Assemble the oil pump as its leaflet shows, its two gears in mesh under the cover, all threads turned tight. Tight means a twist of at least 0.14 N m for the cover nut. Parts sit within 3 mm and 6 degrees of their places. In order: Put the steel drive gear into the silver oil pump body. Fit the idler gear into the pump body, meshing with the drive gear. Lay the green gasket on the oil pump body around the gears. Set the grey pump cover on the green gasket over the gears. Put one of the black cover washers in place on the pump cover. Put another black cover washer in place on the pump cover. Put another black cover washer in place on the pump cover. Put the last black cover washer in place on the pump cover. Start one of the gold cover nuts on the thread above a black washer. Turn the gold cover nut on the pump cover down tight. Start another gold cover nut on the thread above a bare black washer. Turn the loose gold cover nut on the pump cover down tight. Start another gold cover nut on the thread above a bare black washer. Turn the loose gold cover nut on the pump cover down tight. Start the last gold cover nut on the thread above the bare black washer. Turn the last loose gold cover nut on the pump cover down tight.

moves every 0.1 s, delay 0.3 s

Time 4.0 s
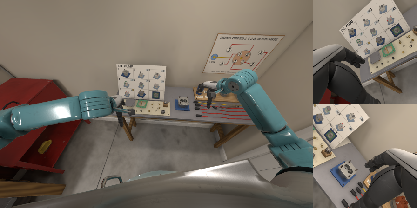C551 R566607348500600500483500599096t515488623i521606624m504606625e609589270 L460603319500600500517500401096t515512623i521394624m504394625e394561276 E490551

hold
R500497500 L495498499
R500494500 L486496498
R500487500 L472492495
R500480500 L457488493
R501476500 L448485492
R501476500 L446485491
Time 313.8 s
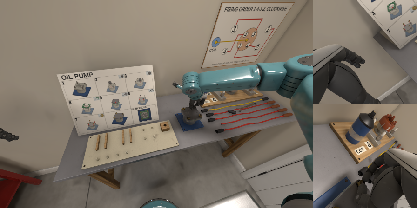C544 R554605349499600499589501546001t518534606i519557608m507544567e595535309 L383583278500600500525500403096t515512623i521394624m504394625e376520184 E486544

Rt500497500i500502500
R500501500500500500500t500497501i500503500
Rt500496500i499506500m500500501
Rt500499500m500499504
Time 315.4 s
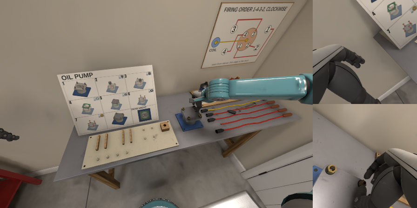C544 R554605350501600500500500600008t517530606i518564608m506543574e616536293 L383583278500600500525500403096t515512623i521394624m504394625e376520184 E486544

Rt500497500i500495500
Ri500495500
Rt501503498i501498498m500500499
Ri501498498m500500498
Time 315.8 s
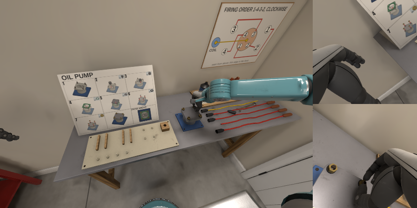C544 R554605350500600500500500600002t517534607i518558608m506543574e616536293 L383583278500600500525500403096t515512623i521394624m504394625e376520184 E486544

Rt501505498i501497498m500500498
Ri500495498m500500498
R500500500500504500500t500505498m500500498
R500500500500515500500t500506498i501493497m500500498e490496510
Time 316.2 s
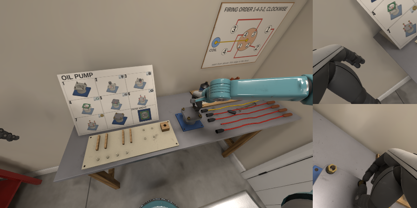C544 R554605350500600500501500600002t518533606i519557608m506543573e616536293 L383583278500600500525500403096t515512623i521394624m504394625e376520184 E486544

R500500500500523500500t501507497
R500501500500525500500i501492496m500500499
R500501499500524500500
R500501499500522500500t502508496i502491495m500500499
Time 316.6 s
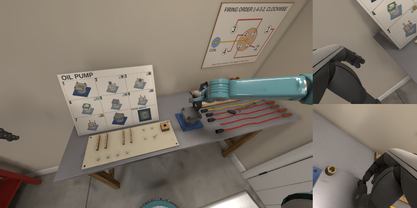C544 R554605350500600500509500600002t517534606i518557608m506543571e614535294 L383583278500600500525500403096t515512623i521394624m504394625e376520184 E486544

R500501500500520500500e484497513
R500501500500519500500t502510495i502490494m500500498
R500501500499518500500
R500501500499517500500t502511495i502489494
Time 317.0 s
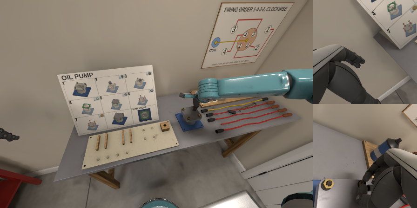C544 R554605350500600500543500590002t517534606i518557608m506544570e608535300 L383583278500600500525500403096t515512623i521394624m504394625e376520184 E486544

R500501499500516500500
R500501499500516500500t503512494i502488493
R500501500500515500500
R500501500500514500500t504513493i502487492m500501499
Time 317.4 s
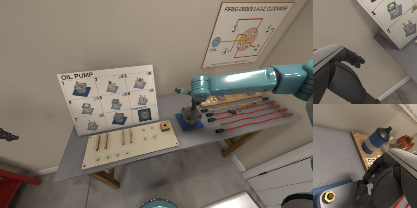C544 R554605350500600499565501576001t516534606i519557608m506544568e602534305 L383583278500600500525500403096t515512623i521394624m504394625e376520184 E486544

R500501499500514500500
R500501499500515500500t504514493i503486491e489500506
R500501500500515500500
R500501500500514500500t504515492i503485490m500500499
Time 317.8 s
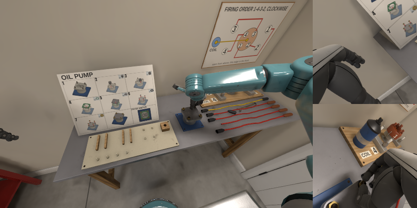C544 R554605350500600500579500561002t515534607i518558609m506544567e598535307 L383583278500600500525500403096t515512623i521394624m504394625e376520184 E486544

R500501500500512500500
Rt505516491i503484489m500500499
Rt505517490i502483488m500500499
hold
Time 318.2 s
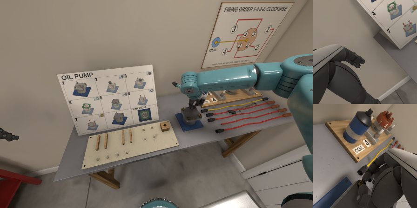C544 R554605350500600500590500543002t516534607i519558609m506544566e594535310 L383583278500600500525500403096t515512623i521394624m504394625e376520184 E486544

Rt505518489m500500499
Rt504516491i502484490
Rt502507497i501493497
Rt499500500i499500500m500500501
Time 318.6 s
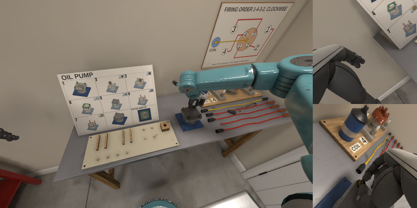C544 R554605349500600500593500538002t516534607i519558609m506544565e593535310 L383583278500600500525500403096t515512623i521394624m504394625e376520184 E486544

R499501502500500500500t499499500i499501500
Rt500498500i499502500
Rt501496501i500503500
Rt500495500i499505500
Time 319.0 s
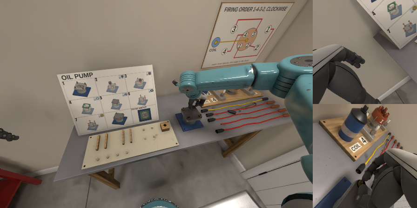C544 R554605349500600500593500538002t516533607i519558609m506544565e593535310 L383583278500600500525500403096t515512623i521394624m504394625e376520184 E486544

Rt500497500i499505500m500500501
Rt501500499i499503499m500499505
Rm500500506
Rm500500506
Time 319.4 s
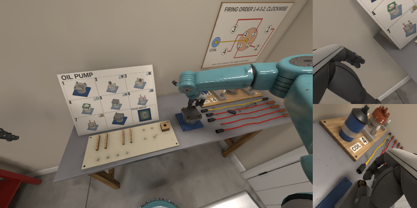C544 R554605349500600500593500538009t516529607i518562609m506544566e593536310 L383583278500600500525500403096t515512623i521394624m504394625e376520184 E486544

Rt501501500m500500504
Rm500500502
Rm500500501
Rm500500501
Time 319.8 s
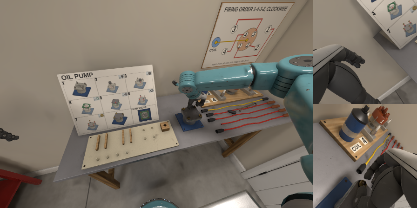C544 R554605349500600500593500538009t517529606i518564608m506544572e593536310 L383583278500600500525500403096t515512623i521394624m504394625e376520184 E486544

hold
R500501500500495500500
R500501501500483500500
R500501501500472500500e518494490
R501500501500467500500
R500500500500472500500
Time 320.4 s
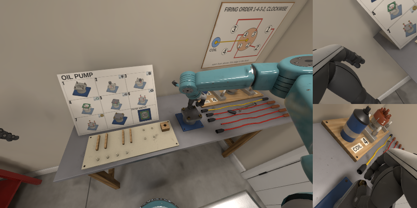C544 R554605350500600500588500547009t517530606i518564608m506544574e594535309 L383583278500600500525500403096t515512623i521394624m504394625e376520184 E486544

R500501500500484500500
Rt500504500i500496500
R500500500t500505500i500495500
Ri500495500
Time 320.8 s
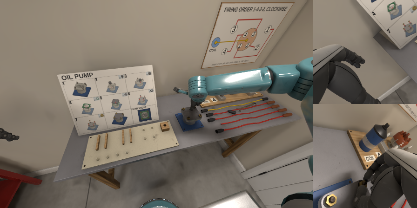C544 R554606350500600499566500575009t517530606i518564608m506544574e601534306 L383583278500600500525500403096t515512623i521394624m504394625e376520184 E486544

Rt500498500i500495500
Ri500495500
Ri500497500
Rt501506497i501495496m500500499
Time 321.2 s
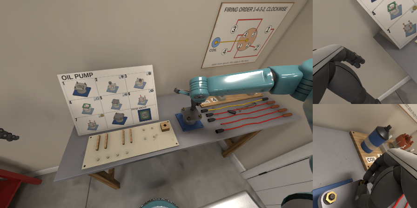C544 R554606350500600500564500577003t517533607i518559608m506544574e602534305 L383583278500600500525500403096t515512623i521394624m504394625e376520184 E486544

Rt502514493i503488492m500500497
Rt503520488i504483487
Rm500500497
R500500500500502500500t502521488i504480487m500500497
R500500500500508500500m500500497
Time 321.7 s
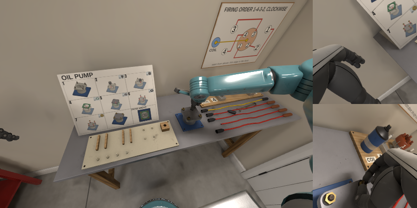C544 R554606350500600499565500576002t518533606i518557608m506544572e602534305 L383583278500600500525500403096t515512623i521394624m504394625e376520184 E486544

R500501500500513500500i504480486m500500497
R499501500500514500500
R500501500500513500500m500500497
R500501500500513500500e489499506
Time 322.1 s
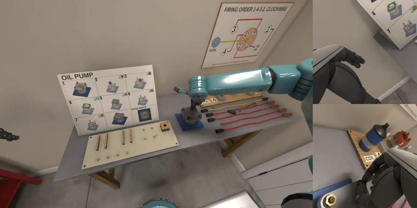C544 R554605350500600500570500571001t517534607i519557609m506544569e601534305 L383583278500600500525500403096t515512623i521394624m504394625e376520184 E486544

R500501499500513500500m500500497
R500501499500513500500
R500501499499513500500
R500502499499513500500t506521486m500501498
